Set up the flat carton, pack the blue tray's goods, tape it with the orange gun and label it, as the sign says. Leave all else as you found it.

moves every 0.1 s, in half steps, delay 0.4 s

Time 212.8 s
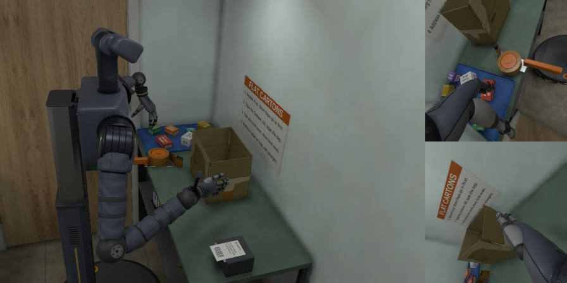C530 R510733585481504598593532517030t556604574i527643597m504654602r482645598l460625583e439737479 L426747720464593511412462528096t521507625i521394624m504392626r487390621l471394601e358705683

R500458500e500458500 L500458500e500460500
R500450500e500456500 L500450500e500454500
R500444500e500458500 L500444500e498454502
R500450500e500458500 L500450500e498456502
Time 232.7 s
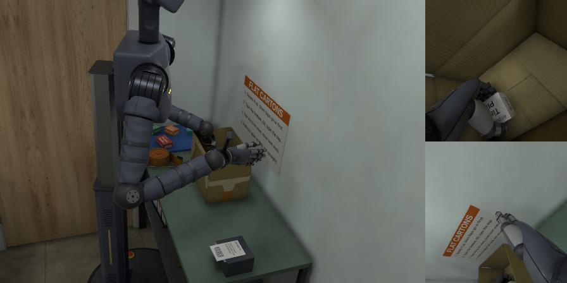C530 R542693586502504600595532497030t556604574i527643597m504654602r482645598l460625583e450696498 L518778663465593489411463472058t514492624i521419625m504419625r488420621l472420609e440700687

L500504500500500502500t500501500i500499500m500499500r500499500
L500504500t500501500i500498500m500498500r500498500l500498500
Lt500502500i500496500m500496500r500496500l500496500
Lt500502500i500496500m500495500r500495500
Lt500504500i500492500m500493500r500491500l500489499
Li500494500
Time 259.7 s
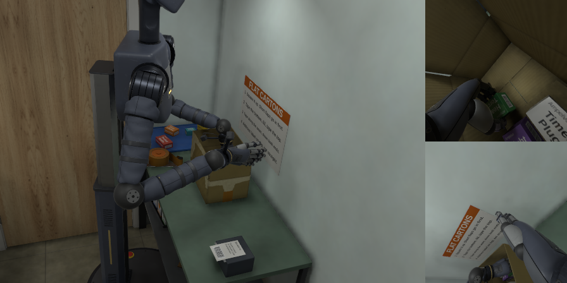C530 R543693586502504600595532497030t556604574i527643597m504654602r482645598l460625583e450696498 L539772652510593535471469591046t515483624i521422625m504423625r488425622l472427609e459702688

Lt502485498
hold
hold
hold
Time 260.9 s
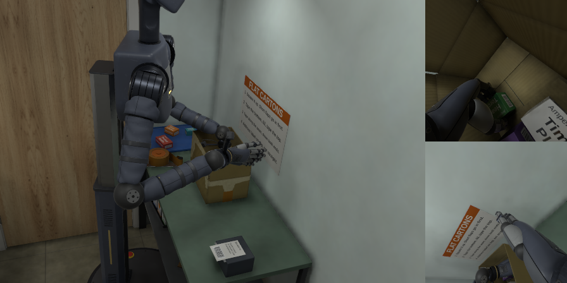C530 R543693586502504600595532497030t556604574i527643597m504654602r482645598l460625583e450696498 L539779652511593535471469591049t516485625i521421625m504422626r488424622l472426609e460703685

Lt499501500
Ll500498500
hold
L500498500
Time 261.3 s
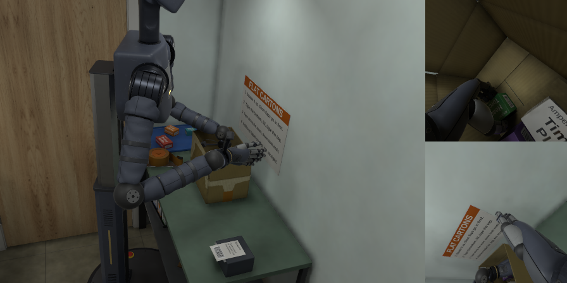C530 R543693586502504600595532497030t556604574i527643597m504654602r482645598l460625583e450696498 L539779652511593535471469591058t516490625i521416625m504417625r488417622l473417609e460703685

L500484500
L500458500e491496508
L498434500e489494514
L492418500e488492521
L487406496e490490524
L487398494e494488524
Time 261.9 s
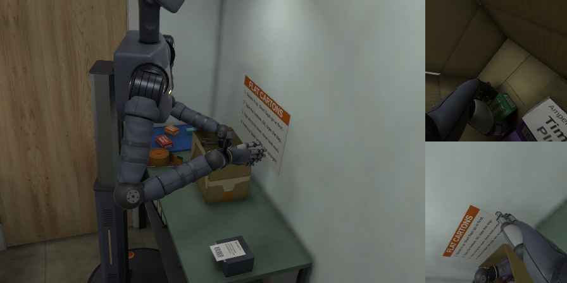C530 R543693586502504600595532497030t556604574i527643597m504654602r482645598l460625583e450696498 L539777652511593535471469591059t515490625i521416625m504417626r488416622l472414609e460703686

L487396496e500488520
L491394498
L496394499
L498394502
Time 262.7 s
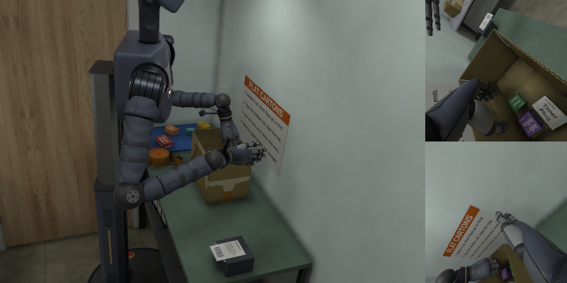C530 R543693586502504600595532497030t556604574i527643597m504654602r482645598l460625583e450696498 L535735651511593535471469591059t515490625i521416625m504417626r488416622l472414609e459698695

L458484600480498494500e399456544
L457498604480498494500e393458527
L457506604480498494500e404466509
L457510602482498493500e418474496
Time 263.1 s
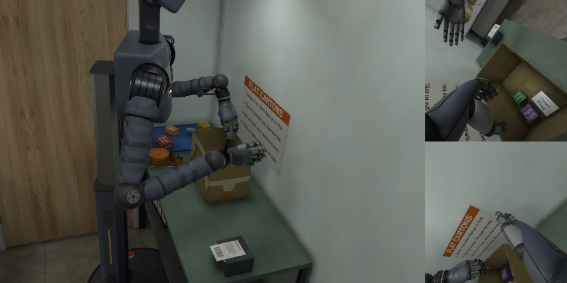C530 R543693586502504600595532497030t556604574i527643597m504654602r482645598l460625583e450696498 L532718661513595528471477593059t515490625i521416625m504417626r488416622l472414609e457694702

L459514602485498495500e435482490
L459518602487500496500e455484490
L458524600489500498500
L460530596494498499500
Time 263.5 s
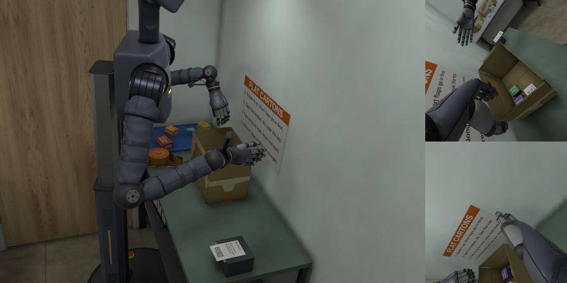C530 R542693587502504600595532497030t556604574i527643597m504654602r482645598l460625583e450696498 L522717683518597513469493595059t515490625i521416625m504417626r488416622l472414609e436685708

L461538593498498498500
L462544589
L464550587505500503500
L465556584509500504500
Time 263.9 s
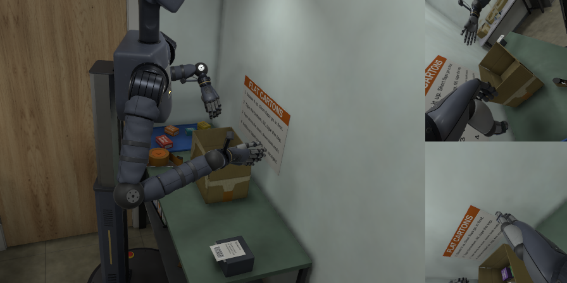C530 R543693586502504600595532497030t556604574i527643597m504654602r482645598l460625583e450696498 L513721704521598503469504595059t515490625i521416625m504417626r488416622l472414609e425681706

L465560580511500504500
L466562578513498506500
L466564576515498505500
L468564576515500505500
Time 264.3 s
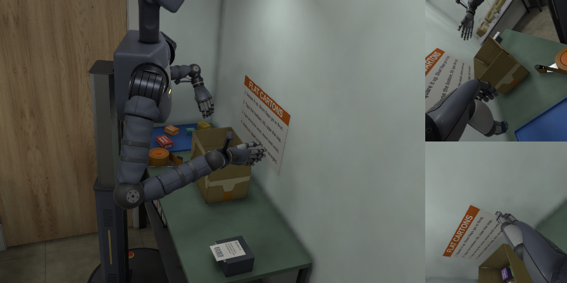C530 R543693586502504600595532497030t556604574i527643597m504654602r482645598l460625583e450696498 L505731723521598504468503595059t515490625i521416625m504417626r488416622l472414609e423680707

L466564576513500506500
L468564578513498506500
L466566576513498506500
L468564576515500505500
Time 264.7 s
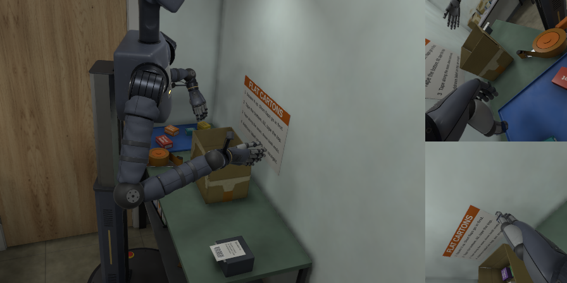C530 R543693586502504600595532497030t556604574i527643597m504654602r482645598l460625583e450696498 L497745741518597513467493594059t515490625i521416625m504417626r488416622l472414609e426679710

L473548558511500504500
L487522529
hold
hold
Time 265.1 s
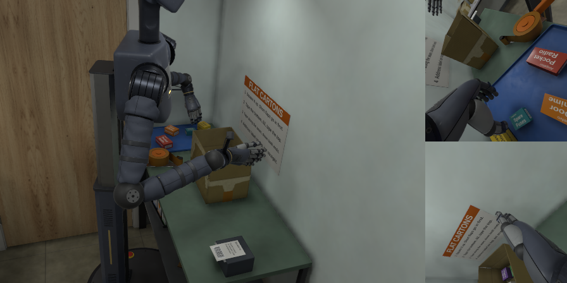C530 R543693586502504600595532497030t556604574i527643597m504654602r482645598l460625583e450696498 L490759758514596522467483593059t515490625i521416625m504417626r488416622l472414609e434679713

hold
hold
L500524500
L500548502
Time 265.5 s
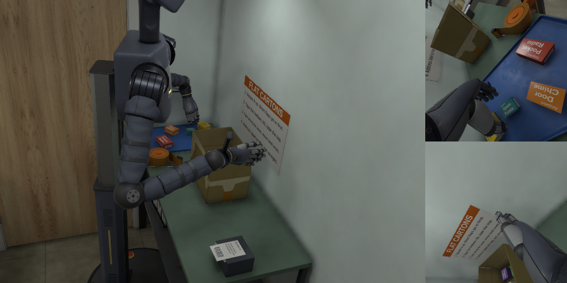C530 R543693587502504600595532497030t556604574i527643597m504654602r482645598l460625583e450696498 L488764764513596526468480592059t515490625i521416625m504417626r488416622l472414609e440679715

L502556502500502500500
L502552502
L502546500
L500538500
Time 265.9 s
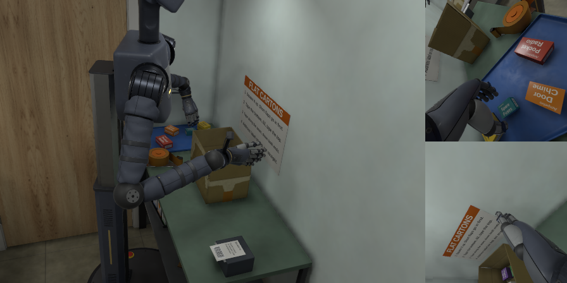C530 R542693586502504600595532497030t556604574i527643597m504654602r482645598l460625583e450696498 L487767764513596526467480592059t515490625i521416625m504417626r488416622l472414609e442680715

L500526500
L499516496e557484509
L497508496e532490506
hold
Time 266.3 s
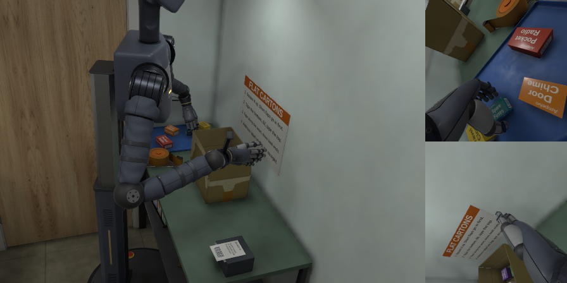C530 R543693586502504600595532497030t556604574i527643597m504654602r482645598l460625583e450696498 L488778764513596526468480593059t515490625i521416625m504417626r488416622l472414609e455682715

hold
hold
hold
hold
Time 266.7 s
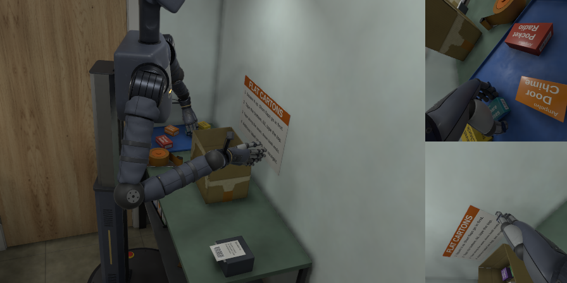C530 R543693586502504600595532497030t556604574i527643597m504654602r482645598l460625583e450696498 L488781764513596526468479593059t515490625i521416625m504417626r488416622l472414609e467679717

Lt500496500i500505500m500505500r500505500l500505500
hold
Lt500495500i500505500m500505500r500505500
Lt500496500i500505500m500506500r500505500l500504500
Lt500496500i500505500m500506500r500505500l500504500
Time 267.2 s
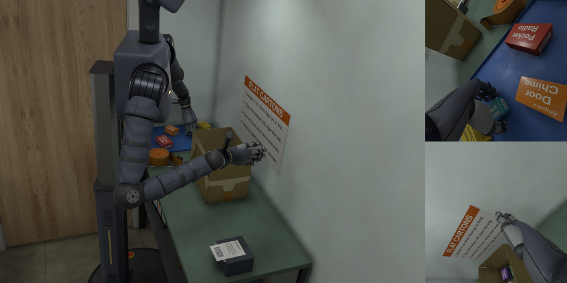C530 R543693586502504600595532497030t556604574i527643597m504654602r482645598l460625583e450696498 L487781764513596526468479593059t515490625i521416625m504417626r488416622l472414609e468679717

Lt500496500i500505500m500506500r500505500l500504500
Lt500496500i500505500m500506500r500506500l500504500
Lt500495500i500505500m500506500r500506500l500504500
Lt500495500i500505500m500506500r500506500l500504500
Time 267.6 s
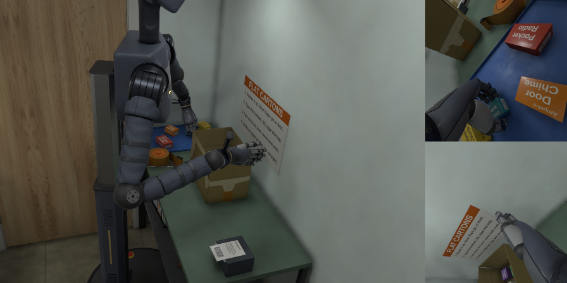C530 R543693586502504600595532497030t556604574i527643597m504654602r482645598l460625583e450696498 L487781763513596526468479593048t515486625i521422625m504422626r488422622l472419609e468679717

Lt500500499i500505500m500501500r500506500l500505500
Lt500496499i500502499m500502499r500505500l500508500
Lt501489498i500504499m500503499
Lt501483497i500505498m500504498r500502499
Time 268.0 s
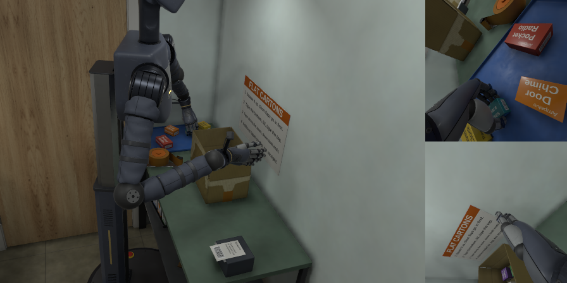C530 R543693586502504600595532497030t556604574i527643597m504654602r482645598l460625583e450696498 L487781763513596526468479593037t515482625i521429625m504430626r488429622l472425609e468679717

Lt501483497i500506499r500503499
L501496504t500484497i500508498m501505498l500501500e475508495
L501486504r500503499e437518490
L500476500t499486497e422516489
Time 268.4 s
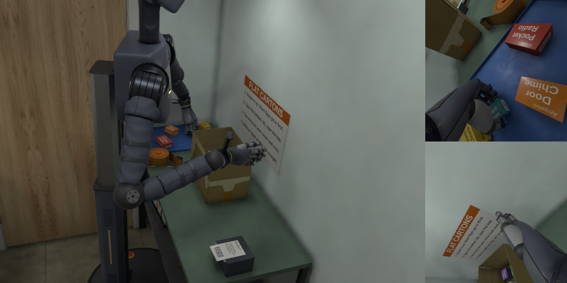C530 R543693586502504600595532497030t556604574i527643597m504654602r482645598l460625583e450696498 L487781763513596526468479593036t515482624i521431625m504431626r488434622l472433609e468679717

L498460500e419506491
L500448498e424496496
L500436498
L502432500
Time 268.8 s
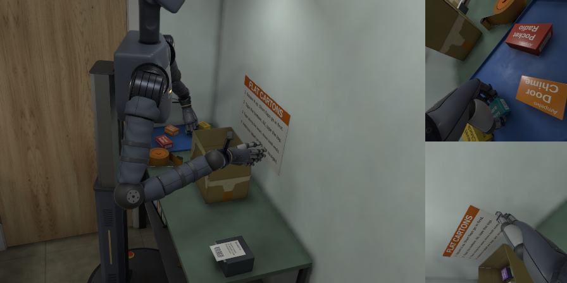C530 R543693586502504600595532497030t556604574i527643597m504654602r482645598l460625583e450696498 L488780764513596526468479593034t516480624i521430625m504431625r488434622l472434609e462681716

L502456500
hold
L500500500
hold
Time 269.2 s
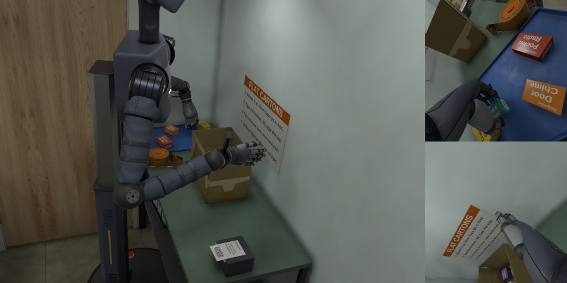C530 R543693586502504600595532497030t556604574i527643597m504654602r482645598l460625583e450696498 L487770764513596526468479593034t516480624i521430625m504432625r488434622l472435609e445680715

L503496495
L514472467495500497500
L525446438489500496500
L530432425485500495500
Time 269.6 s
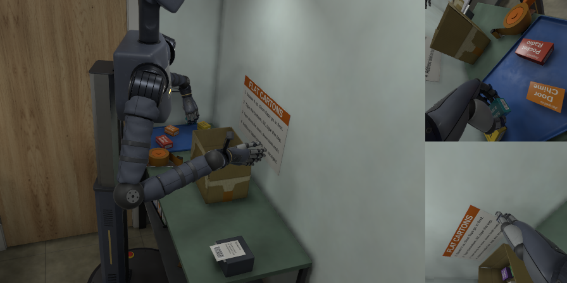C530 R543693586502504600595532497030t556604574i527643597m504654602r482645598l460625583e450696498 L488764764513596526468479593034t516480624i521430625m504432625r488434622l472435609e440679716

L532430422485500495500
L534432422485502495500
L534434422484502493500
L534434424484500493500t498485498m500505499
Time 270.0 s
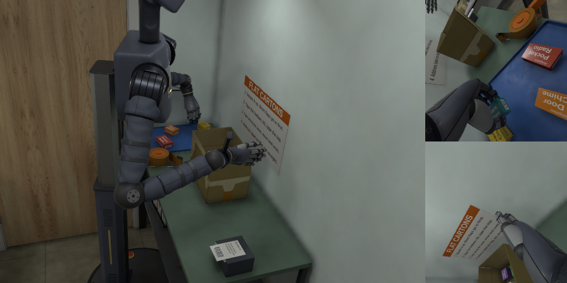C530 R543693587502504600595532497030t556604574i527643597m504654602r482645598l460625583e450696498 L491758757514596522468483593034t516480624i521430625m504432625r488434622l472435609e434678714

L532434424483500495500
L534434422485500495500
L535438420487500494500
L535444416489502496500
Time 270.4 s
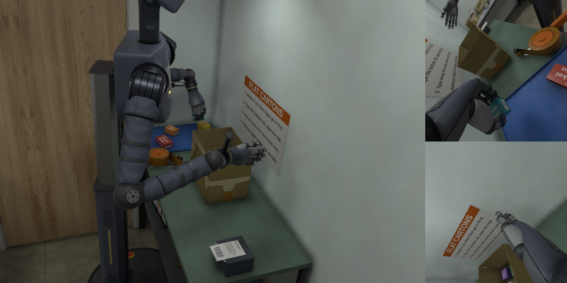C530 R543693586502504600595532497030t556604574i527643597m504654602r482645598l460625583e450696498 L498743740519598511468495595034t516480624i521430625m504432625r488434622l472435609e426678711

L536448413491502498500
L537456409
L539462407
L540470403502500500500
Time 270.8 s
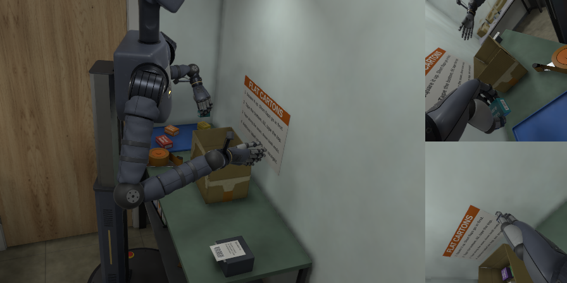C530 R543693586502504600595532497030t556604574i527643597m504654602r482645598l460625583e450696498 L505729722522597501468506595034t515480625i521431625m504432626r488434622l472435609e423679708

L542476400506500501500
L541484398511500504500
L543490398513500504500
L543494398513502504500
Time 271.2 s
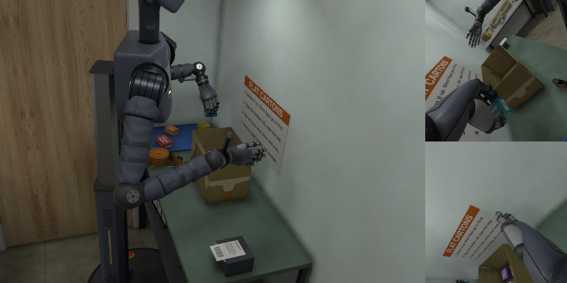C530 R543693586502504600595532497030t556604574i527643597m504654602r482645598l460625583e450696498 L513719703523597498469510595034t515480625i521431625m504432626r488434622l472435609e424681706

L541494398513502504500
L541494398513500506500e595530494
L543496396515500505500e605540473
L543502396515500503500e607544455
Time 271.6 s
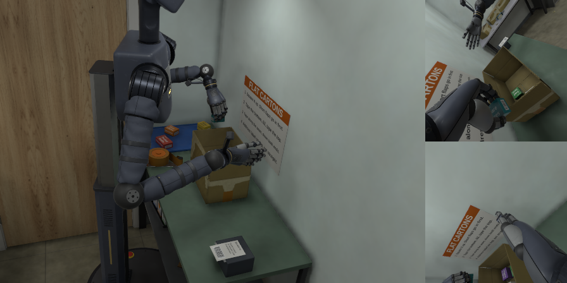C530 R543693586502504600595532497030t556604574i527643597m504654602r482645598l460625583e450696498 L522716681521598505469501595034t515480625i521431625m504432626r488434622l472435609e432683708

L542514400513500504500e597542442
L534542414511500504500e567538438
L525568432509502502500e534532443
L512592459504502501500
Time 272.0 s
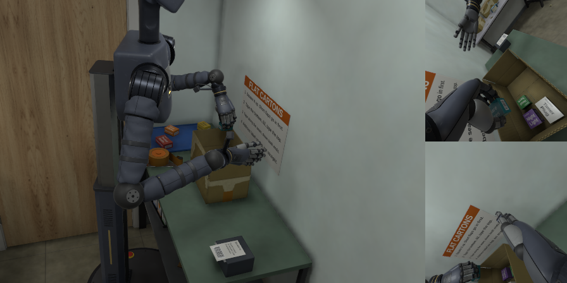C530 R543693587502504600595532497030t556604574i527643597m504654602r482645598l460625583e450696498 L531715659517597516470490595034t515480625i521431625m504432626r488434622l472435609e452690707

L505604483
L502610498500500500500
L502610500
L507610497
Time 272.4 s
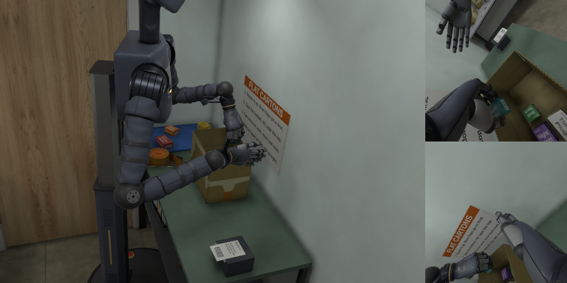C530 R543693586502504600595532497030t556604574i527643597m504654602r482645598l460625583e450696498 L539723641514596525470480593034t515480625i521431625m504432626r488434622l472435609e467698695

L515606491e496514468
L518600488e505516462
L518592490
L513574495
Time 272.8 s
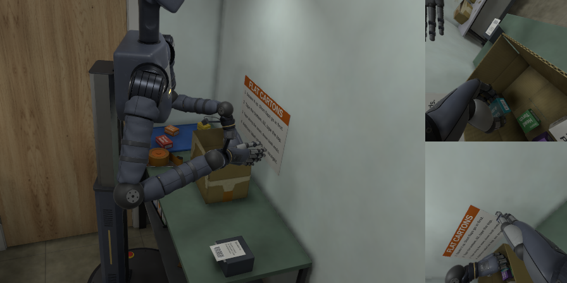C530 R542693587502504600595532497030t556604574i527643597m504654602r482645598l460625583e450696498 L540746638513596526471479593034t515480625i521431625m504432626r488434622l472435609e463701690

L506558499t500485497i500507499
L500548500
L498542500
L498524500
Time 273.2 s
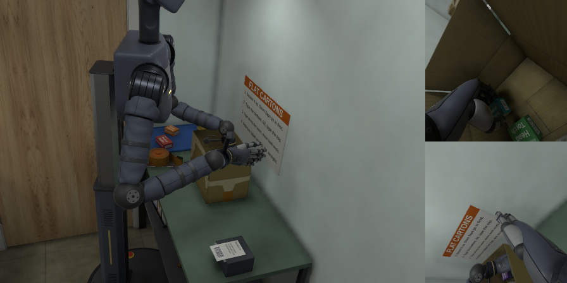C530 R543693586502504600595532497030t556604574i527643597m504654602r482645598l460625583e450696498 L544768636513596526471479593034t515480625i521431625m504432626r488434622l472435609e465704683

hold
L500500500
L500500500
Lt500488498i500505499m500504499
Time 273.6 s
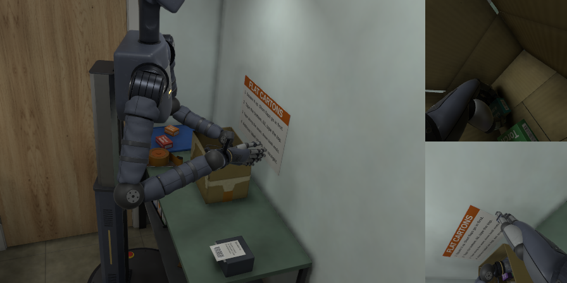C530 R543693586502504600595532497030t556604574i527643597m504654602r482645598l460625583e450696498 L545779636514596526471479593034t515480625i521431625m504432626r488434622l472435609e466704680

Lt500496500i500502500m500501500r500501500
Lt500501500i500499500m500499500r500499500l500499500
Lt500502500i500498500m500498500r500498500l500497500
Lt500503500i500496500m500496500r500496500l500496500
Lt500504500i500496500m500495500r500495500l500495500
Li500494500m500493500r500490500l500488500
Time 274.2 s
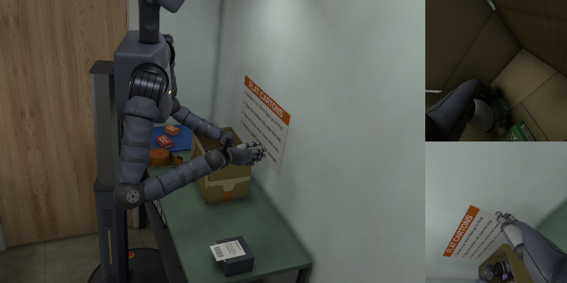C530 R543693586502504600595532497030t556604574i527643597m504654602r482645598l460625583e450696498 L545780636514596526471479593035t515480625i521430626m504431626r488434622l472435609e466705680

Lt500501500
hold
Lt500499499
Lt500499499
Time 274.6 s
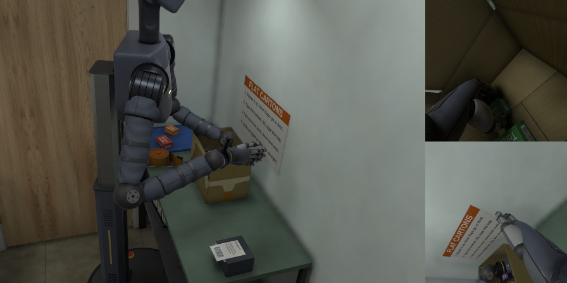C530 R543693586502504600595532497030t556604574i527643597m504654602r482645598l460625583e450696498 L545780636514596526471479593042t515484625i521427626m504428626r488430622l472431609e466705680

L500498500
L500494500
L500470500
L498444500
L493422503
